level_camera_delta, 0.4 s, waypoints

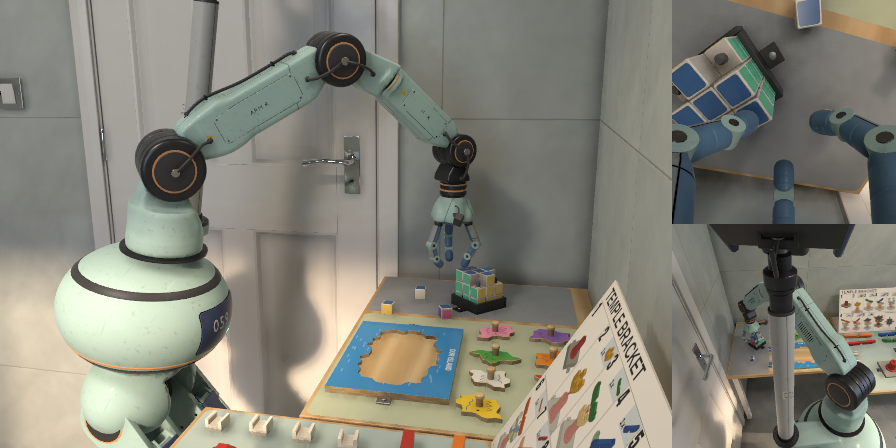R 254 453 1486, 0 100 1, -85 -1 52, 46, tips 0 -31 146, 27 16 147, -27 16 147. Base. Camera 1277, 0 24 97, 100 2 0

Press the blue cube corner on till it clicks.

R500518502500500500501t500500500i500500500m499500500 B500500500
